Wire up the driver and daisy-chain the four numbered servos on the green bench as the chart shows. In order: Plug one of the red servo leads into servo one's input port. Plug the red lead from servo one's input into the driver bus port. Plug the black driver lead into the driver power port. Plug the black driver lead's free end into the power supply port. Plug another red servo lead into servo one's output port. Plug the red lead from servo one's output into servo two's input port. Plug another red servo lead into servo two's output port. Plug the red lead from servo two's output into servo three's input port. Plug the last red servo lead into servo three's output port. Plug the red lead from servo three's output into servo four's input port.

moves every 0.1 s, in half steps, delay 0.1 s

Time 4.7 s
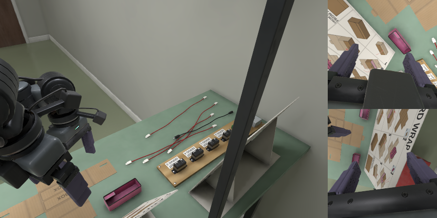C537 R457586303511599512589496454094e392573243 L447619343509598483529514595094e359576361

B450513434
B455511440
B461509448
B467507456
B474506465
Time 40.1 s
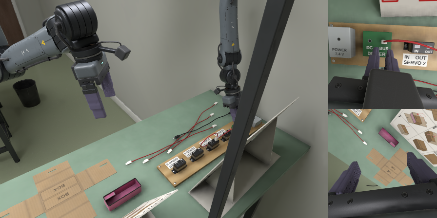C537 R467586367516599495497495400094e384573399 L592661444528593475414513451016e561522473

L491488516531522495500
L489490517531522495500
L491492516529522496500
L490492519529520496500
L490492519531520495500
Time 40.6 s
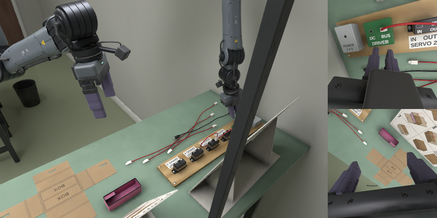C537 R467586367516599495497495400094e384573399 L589658449529595495407528477016e562518471

L489494517531522495500
L489496517529522496500
L487498518529522496500
L487498518531522495500e498516471
L489498517530520493500
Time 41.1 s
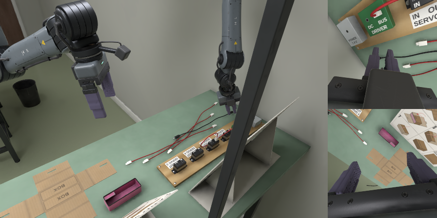C537 R467586367516599495497495400094e384573399 L586656454535592516406535505016e562519468

L491498516528520494500
L489500522531522495500
L490502519531522495500
L489502517529522496500
L491502518529522496500
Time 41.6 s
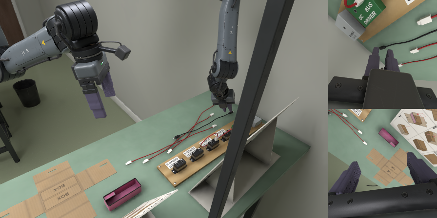C537 R467586367516599495497495400094e384573399 L583656459545583533412534535016e560526460

L491502518531520495500
L492504515530520493500
L492506515530522493500
L495506516531522495500
L496508514529522496500
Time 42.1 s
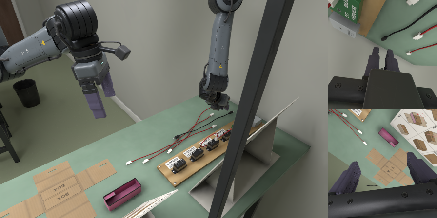C537 R467586367516599495497495400094e384573399 L581657464557570544424524560016e555536452

L500510513528522494500e462546463
L500510513530522493500
L504510507531522495500
L506512508527518495500
L508514507520514496500
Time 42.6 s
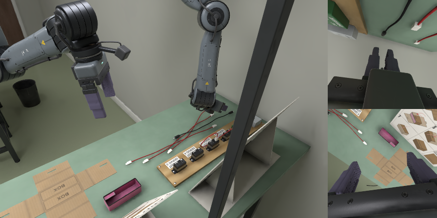C537 R466586367516599495497495400094e384573399 L581660467569553548440507579016e545549443

L506514506512510498500
L504510503
hold
hold
hold
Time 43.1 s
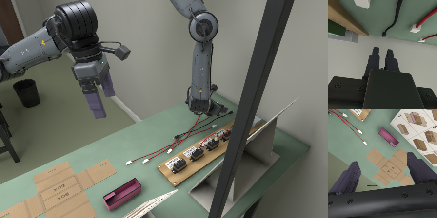C537 R467586367516599495497495400094e384573399 L582662469574547548446500584016e538555441

hold
hold
L510504506500500500504
L518510513
L525512518
L529514521
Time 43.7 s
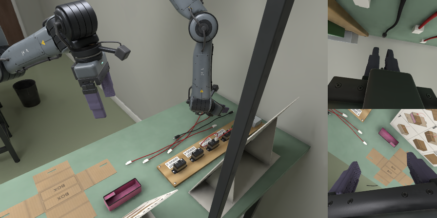C537 R467586367516599495497495400094e384573399 L585664470574547548446500584016e537556443

L532512522
L529514521
L529516521
L527520517
L518524513
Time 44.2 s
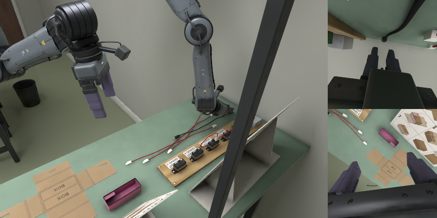C537 R467586367516599495497495400094e384573399 L593667476574547548446500584020e534559445

L507526505
L501518502
L500508500
hold
hold
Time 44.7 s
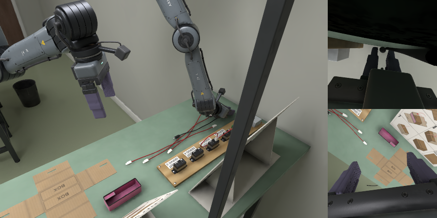C537 R466586367516599495497495400094e384573399 L595672477574547548446500584020e525566447

hold
hold
L500500500500498500480
hold
hold
hold
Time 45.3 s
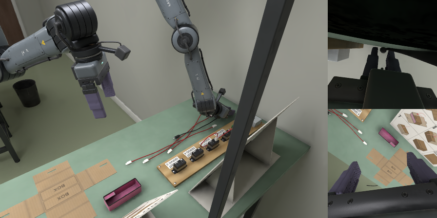C537 R467586367516599495497495400094e384573399 L595673477574547549445500583020e524566447

hold
hold
hold
hold
L502492499
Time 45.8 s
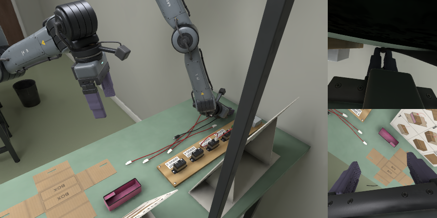C537 R467586367516599495497495400094e384573399 L595673477574547549445500583010e524566447

L500482500
L503474501494496501500
L500474500486490503500
L498474501479482502500e571436501
L497474499473478505500e568434509
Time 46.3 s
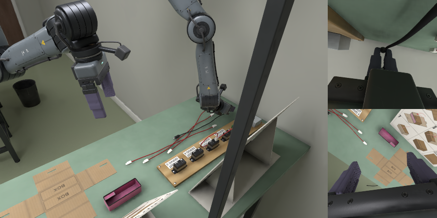C537 R467586367516599495497495400094e384573399 L595667477571552548441505581010e537557447

L496474497472478506500
L498474496471478504500
L497478495471478504500
L496478493469478505500
L498476492470478507500
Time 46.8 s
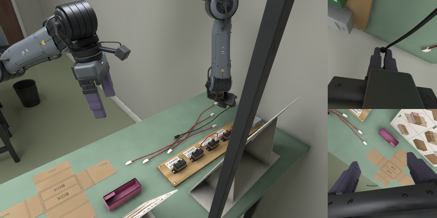C537 R466586367516599495497495400094e384573399 L594660476558567546425522563010e553539452

L499476489472478506500
L500478487471478504500
L501478484469478505500
L502478483470478507500
L502480478471478504500
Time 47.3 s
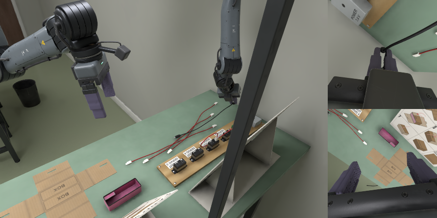C537 R467586367516599495497495400094e384573399 L594654473546582535413533537010e561523463

L503484476471478504500
L505486475472478506500
L507486474471478504500
L505490470469478505500
L506492469469480505500
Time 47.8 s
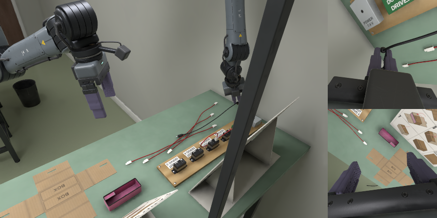C537 R467586367516599495497495400094e384573399 L595649465535592518406535505010e563512473

L509494470471480504500
L508498468472478506500
L510500468471478504500
L512502467471478504500
L511504469469478505500
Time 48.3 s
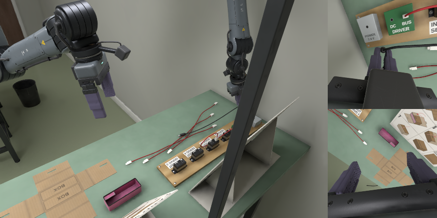C537 R467586367516599495497495400094e384573399 L597649457530595501407529479010e564510475

L510508468469478505500
L510512472471478504500
L508516473471480504500
L508518477471480504500
L506522481471478504500
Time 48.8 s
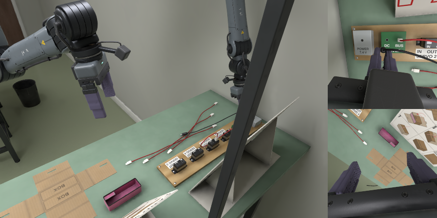C537 R467586367516599495497495400094e384573399 L600652449527594479412515454010e563513475

L505524484471478504500
L502526487477482503500
L502526492483488502500e489540488
L503528496e490538485
L502526499
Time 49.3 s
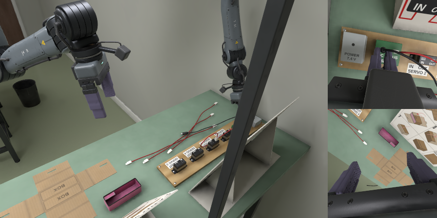C537 R466586367516599495497495400094e384573399 L601659445529589464421501439010e560523473

L500518500500500500500
L500508500
hold
hold
hold
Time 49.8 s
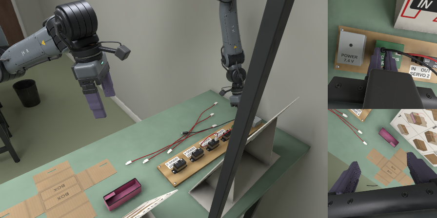C537 R467586367516599495497495400094e384573399 L601662445529589464421501439010e559528471

hold
hold
hold
hold
hold
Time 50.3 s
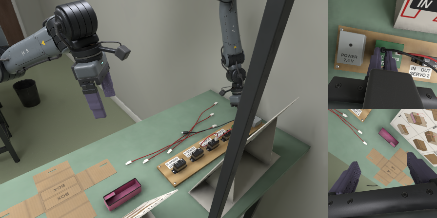C537 R467586367516599495497495400094e384573399 L601662445529589464421501439010e559528471

hold
hold
hold
hold
hold
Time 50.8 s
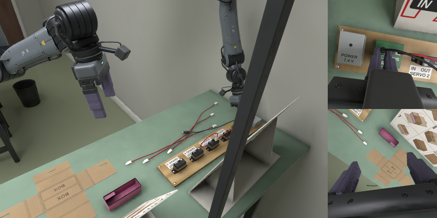C537 R467586367516599495497495400094e384573399 L601662445529589464421501439010e559528471

hold
hold
hold
hold
hold
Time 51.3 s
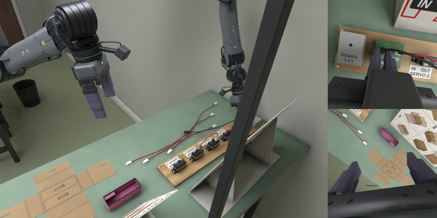C537 R467586367516599495497495400094e384573399 L601662445529589464421501439010e559528471

L500506500
L498512501
L498512501
L500508500
L498508501
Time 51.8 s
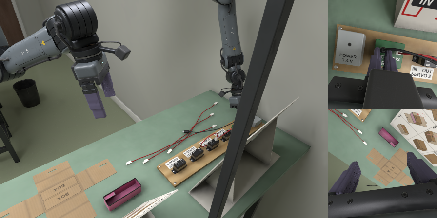C537 R467586367516599495497495400094e384573399 L601664445528589464421500439010e558530471

L496510502
L496512502
L495512503
hold
hold
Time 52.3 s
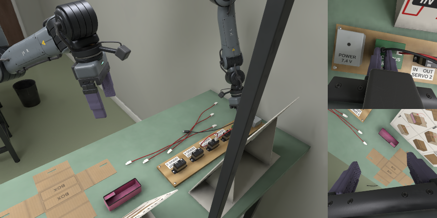C537 R467586367516599495497495400094e384573399 L601665445529588463421501439010e557531471

L492514502
L490518503
L490520503
L490518503
hold
hold
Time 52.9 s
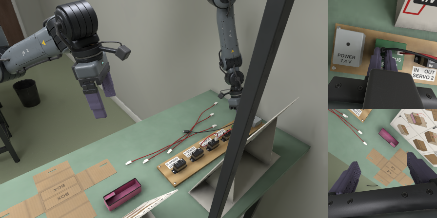C537 R467586367516599495497495400094e384573399 L601666445530588463421501439010e556533471

L494512501
L498508501
L500504500
L502502499
hold
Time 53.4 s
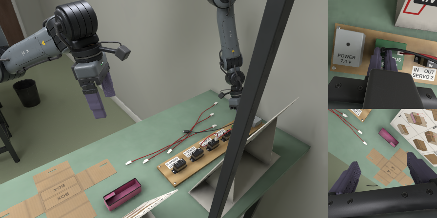C537 R467586367516599495497495400094e384573399 L601666445529588463421500439010e556533471

hold
L500500500500500500500
hold
hold
hold
L500500500500500500510
L500500500500500500505
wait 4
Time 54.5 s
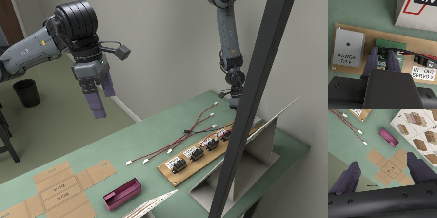C537 R467586367516599495497495400094e384573399 L601666445528589463421500439020e557532471

hold
hold
L498498501
L497492504
L497484506
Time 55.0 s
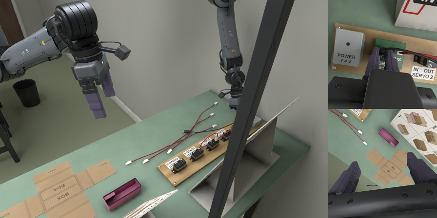C537 R466586367516599495497495400094e384573399 L600665446528589463421500439015e557532471

L493476508
L487476509502500504500
L478486514507502510500
L465500516512504519500
L454514520516506526500
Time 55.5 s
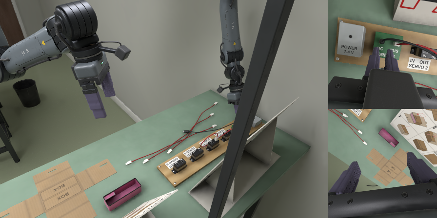C537 R467586367516599495497495400094e384573399 L597661449524591467420499440015e560525473

L448520525519506528500
L446522526520504530500
L446520526521502532500
L449516527520502530500
L450510526520502530500
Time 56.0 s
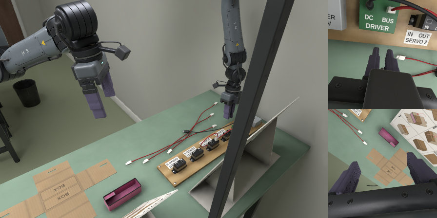C537 R467586367516599495497495400094e384573399 L582666455496599483420487441015e560524471

L450506526522500529500
L453504523522498529500
L455500522524496528500
L456494519524494528500
L460488514523494526500
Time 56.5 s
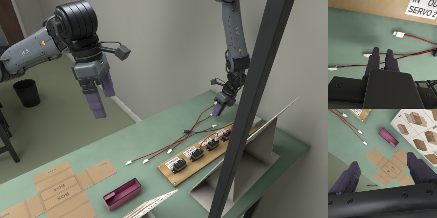C537 R467586367516599495497495400094e384573399 L568666463467594505427478436015e559529465

L463486511523492526500
L464482505523490526500
L464476501525490525500
L468472494525488525500
L470470486524486524500e487518455
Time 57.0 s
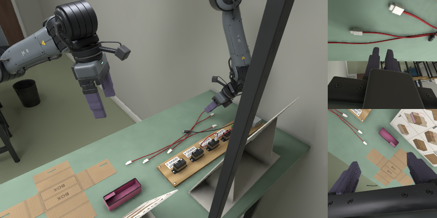C537 R467586367516599495497495400094e384573399 L559661464447582519437477425015e557533457

L474466480525484521500
L478462471525482521500
L476460463524480519500
L478458455523478517500
L481456447523476517500
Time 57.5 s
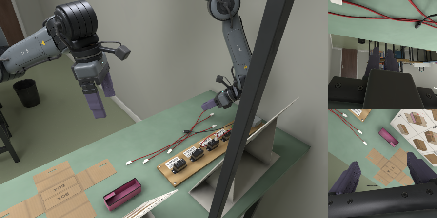C537 R466586367516599495497495400094e384573399 L552651456428565525455485412015e553538446

L483458441520476517500
L483462439518478513500
L489466445515480510500
L492474450511482508500
L496480462509486504500
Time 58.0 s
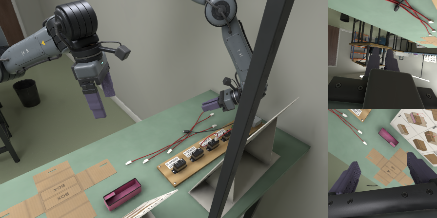C537 R467586367516599495497495400094e384573399 L549640440417552519476497403015e550540437

L494486472506490503500
L498490483
L499496494501498502500
hold
hold
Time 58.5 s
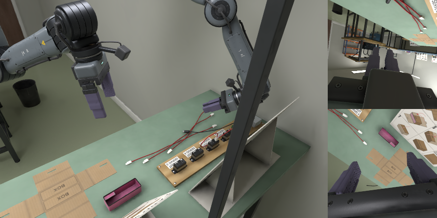C537 R467586367516599495497495400094e384573399 L548638435415550515483500402015e549539434

L500500500
R500502500 L500502500
R500512500e500512500 L500512500e504508503
R500528500e500528500 L500528500e504524503
R500542500e498540501 L500542500e501540502
R500550500e497544504 L500552500e492554502
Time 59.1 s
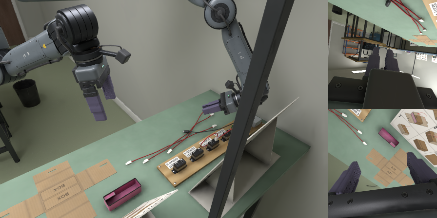C537 R467589367516599495497495400094e384576399 L548641435415550515482500402015e549542435

R500550500e497544504 L500550500e494552501
R498546501e498542501 L500544500e498546501
R500540500e499542498 L502538499e501540502
R500540500e500540500 L500540500e500540500
R500538500e502540499 L500540500e501538502
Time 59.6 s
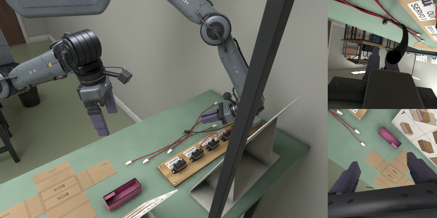C537 R466602367516599495497495400094e384588399 L548654435415550515483500402015e548556435

R500538500e502540499 L498538501e503538501
R502532499e503540496 L500532500e507530501
R500518500e504530495 L500520500e510516502
L502506499e507504501
hold
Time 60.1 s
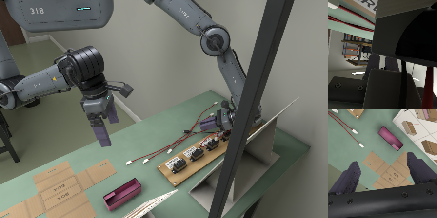C537 R466611367516599495497495400094e384598399 L548663435415550515482500402015e550564435

hold
hold
R500502500
L500500500
L494502501500500500504
L484506504
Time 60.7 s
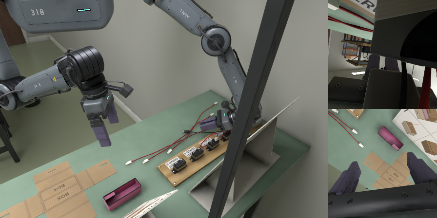C537 R466611367516599495497495400094e384598399 L548663435415550515482500402015e550564435

L473508505500502500500
L468510508
L465510507500502500500
L462512509500502500500
L463514506
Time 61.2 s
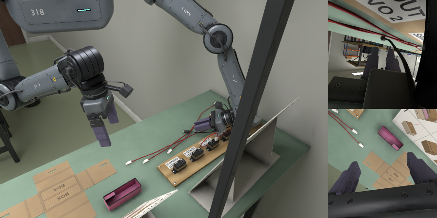C537 R466611367516599495497495400094e384598399 L541665437415550516481500402019e551563437

L465516507500502500500
L473520505500504500500
L483524502
L492522502
L499514503499502498500
